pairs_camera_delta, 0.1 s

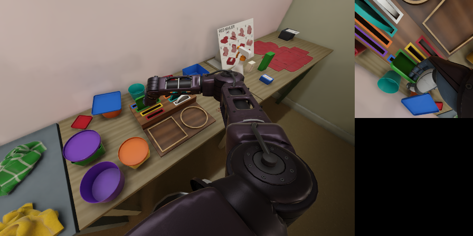R -162 -123 688, -57 -42 70, 15 79 59, 14, tips 12 27 104, 19 53 106, 5 53 105, -8 34 52, -18 33 46. Base. Head -36 53. Camera 627, 0 -60 -80

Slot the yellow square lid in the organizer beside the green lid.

position x=+11 y=+3 z=-21 grip=+1 thumb thumb_x=+0 thumb_y=+0 thumb_z=+0 index index_x=+0 index_y=+0 index_z=+0 middle middle_x=+0 middle_y=+0 middle_z=+0 ring ring_x=+0 ring_y=+0 ring_z=+2 little little_x=+1 little_y=+0 little_z=+4 | base forward=+0 left=+0 turn_left=+0.0
